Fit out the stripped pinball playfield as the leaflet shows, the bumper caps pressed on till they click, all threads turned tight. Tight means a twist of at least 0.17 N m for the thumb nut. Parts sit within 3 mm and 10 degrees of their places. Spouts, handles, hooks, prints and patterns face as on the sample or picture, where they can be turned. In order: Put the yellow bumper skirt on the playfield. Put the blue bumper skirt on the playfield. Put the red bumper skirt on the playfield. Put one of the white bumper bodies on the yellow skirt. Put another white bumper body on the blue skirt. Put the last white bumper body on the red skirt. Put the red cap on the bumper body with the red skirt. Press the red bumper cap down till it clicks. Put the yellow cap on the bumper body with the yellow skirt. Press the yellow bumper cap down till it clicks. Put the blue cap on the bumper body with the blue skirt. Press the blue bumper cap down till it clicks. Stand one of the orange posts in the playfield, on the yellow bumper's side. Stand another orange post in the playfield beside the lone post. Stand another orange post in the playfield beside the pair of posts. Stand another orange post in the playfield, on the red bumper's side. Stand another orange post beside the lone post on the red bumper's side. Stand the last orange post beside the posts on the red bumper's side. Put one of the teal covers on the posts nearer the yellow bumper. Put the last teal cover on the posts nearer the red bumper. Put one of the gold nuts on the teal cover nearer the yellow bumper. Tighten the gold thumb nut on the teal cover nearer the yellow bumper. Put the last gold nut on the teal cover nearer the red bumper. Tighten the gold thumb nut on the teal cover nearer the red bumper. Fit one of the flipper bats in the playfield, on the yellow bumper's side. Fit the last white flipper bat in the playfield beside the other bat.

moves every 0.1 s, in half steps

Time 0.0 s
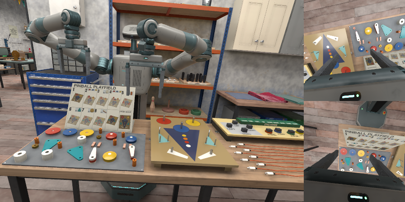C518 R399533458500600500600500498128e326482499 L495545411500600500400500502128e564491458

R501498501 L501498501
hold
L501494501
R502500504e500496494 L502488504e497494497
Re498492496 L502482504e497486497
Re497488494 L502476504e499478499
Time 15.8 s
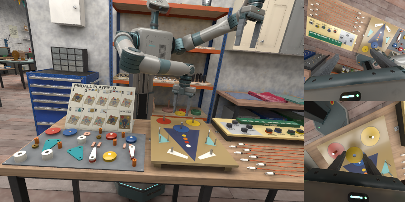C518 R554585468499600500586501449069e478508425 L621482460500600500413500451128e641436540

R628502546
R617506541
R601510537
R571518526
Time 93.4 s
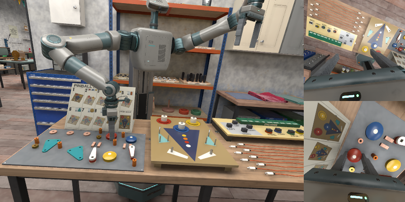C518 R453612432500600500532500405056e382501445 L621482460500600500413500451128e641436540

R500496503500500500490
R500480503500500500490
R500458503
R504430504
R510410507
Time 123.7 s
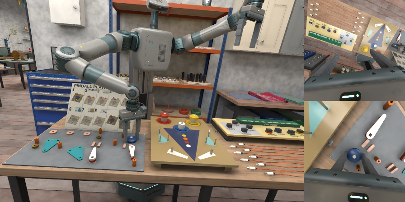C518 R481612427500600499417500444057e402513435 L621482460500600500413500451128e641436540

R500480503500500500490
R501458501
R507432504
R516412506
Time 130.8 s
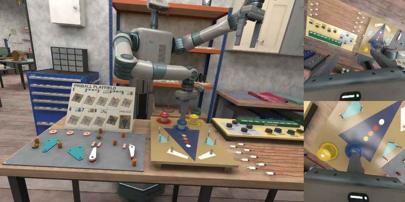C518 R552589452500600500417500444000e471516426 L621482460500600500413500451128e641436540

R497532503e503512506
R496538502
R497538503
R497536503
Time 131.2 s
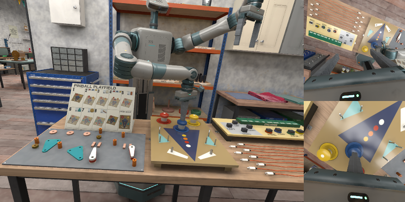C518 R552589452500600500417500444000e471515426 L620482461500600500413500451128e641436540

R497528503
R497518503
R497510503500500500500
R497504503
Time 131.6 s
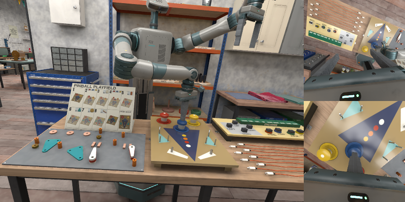C518 R552589452500600500417500444000e472515426 L621482460500600500413500451128e641436540

hold
hold
hold
hold
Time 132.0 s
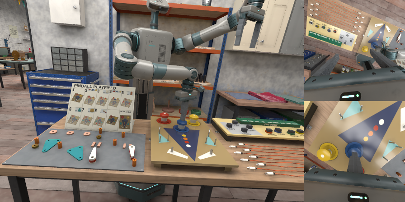C518 R552589452500600500417500444000e471515426 L621482460500600500413500451128e641436540

hold
R490492493500500500529
R479484481
R458478457
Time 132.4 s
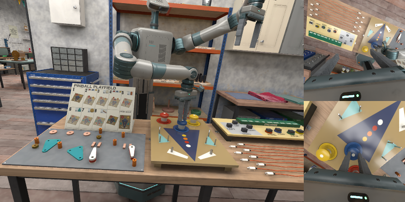C518 R551588450500600500417500444029e470515425 L621482460500600500413500451128e641436540

R439478434
R422484416
R412490407
R407494400
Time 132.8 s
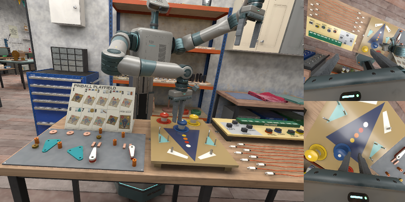C518 R539586438500600500417500444029e458511423 L621482460500600500413500451128e641436540

R406496396
R403498393
R401498392e405478500
R400498390e414478503
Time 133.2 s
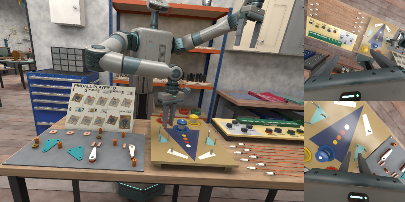C518 R527586423500600500417500444029e442508422 L621482460500600500413500451128e641436540

R401498389e420478505
R400498390e427478506
R401500392
R403504393
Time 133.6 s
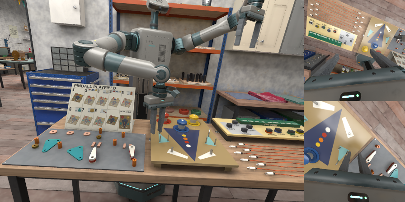C518 R512586405500600500417500444029e429505423 L621482460500600500413500451128e641436540

R407508397
R413516405
R421526412
R431540424
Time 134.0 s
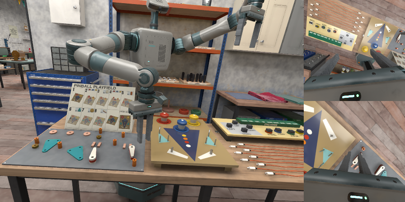C518 R498588390500600500417500444029e422504424 L621482460500600500413500451128e641436540

R442552436
R458560454
R472564472
R485556487
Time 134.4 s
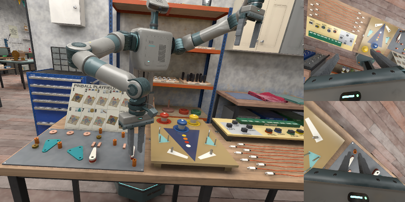C518 R490598381500600501417500444029e421507425 L621482460500600500413500451128e641436540

R493544496
R497528500
hold
hold
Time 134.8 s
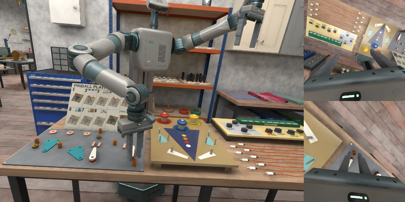C518 R490603380500600500417500444029e422510426 L621482460500600500413500451128e641436540

hold
R500500503
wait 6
R503496503
hold
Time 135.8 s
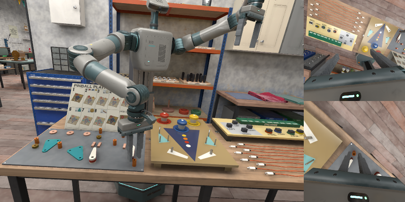C518 R490603380500600500417500444029e422510426 L621482460500600500413500451128e641436540

hold
hold
R500498503
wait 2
R499510504
R499522504
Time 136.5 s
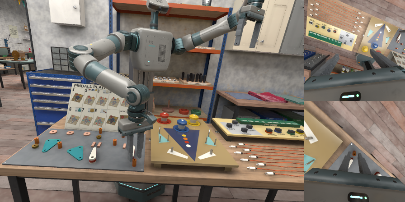C518 R490603380500600500417500444029e422510426 L621482460500600500413500451128e641436540

R499532504
R500532503
R500524503
R501516501
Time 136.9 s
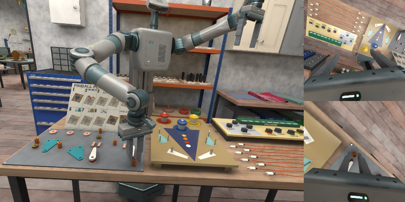C518 R490608380500600500417500444029e423513426 L621482460500600500413500451128e641436540

R499508501
hold
hold
hold
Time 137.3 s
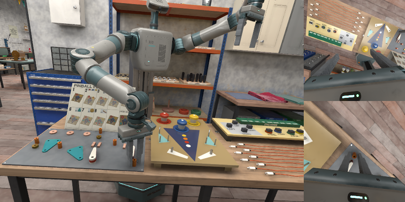C518 R490610380500600500417500444029e424514426 L621482460500600500413500451128e641436540

R500498503500500500471
hold
hold
hold
R499494501
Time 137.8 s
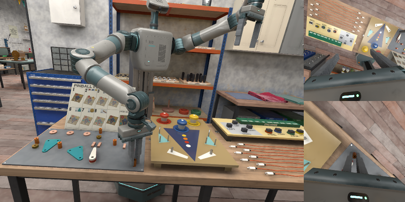C518 R490610380500600500417500444015e424514426 L621482460500600500413500451128e641436540

R500476503
R500454503
R510424507
R520404513e497454489
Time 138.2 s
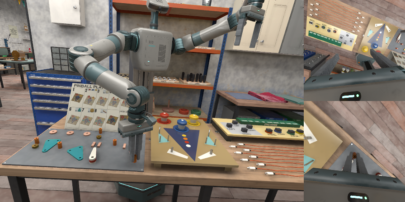C518 R490605381500600500417500444015e422511426 L621482460500600500413500451128e641436540

R541394523
R558398534
R580412546
R598428556
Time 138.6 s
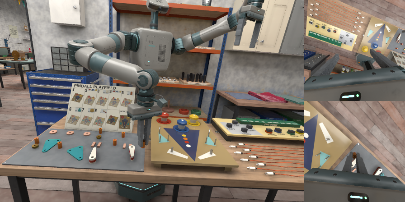C518 R500588386500600500417500444015e424504424 L621482460500600500413500451128e641436540

R614446565
R622462570
R630476574
R634486575
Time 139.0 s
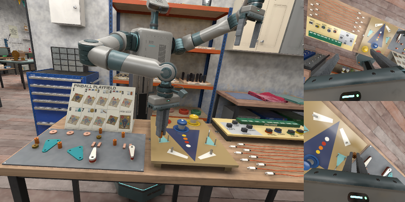C518 R516583395500600500417500444015e436503421 L621482460500600500413500451128e641436540

R635494577
R637496578e623508498
R637498578
R637498578
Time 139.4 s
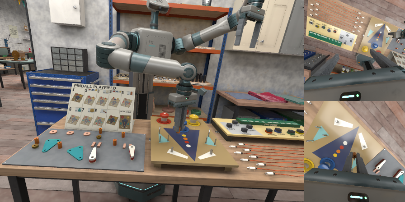C518 R540582408499600500417500444015e454504421 L621482460500600500413500451128e641436540

R638498577
R638498577
R635498577
R631498576
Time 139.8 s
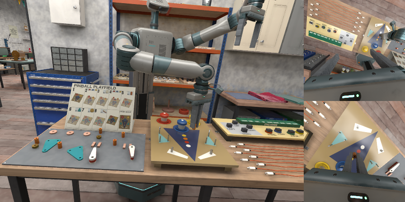C518 R558582418499600500417500444015e474506424 L621482460500600500413500451128e641436540

R624500572
R617502568
R606506561
R592510553
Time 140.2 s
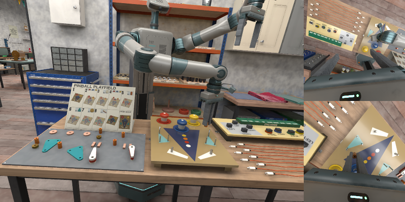C518 R579583430499600500417499444015e493507430 L621482460500600500413500451128e641436540

R564518536
R537524522
R513522509
R502514504500500497500
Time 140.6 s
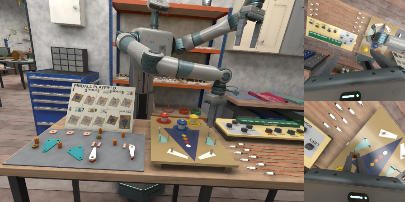C518 R586586433499600500417500444015e501509435 L621482460500600500413500451128e641436540

hold
hold
hold
hold
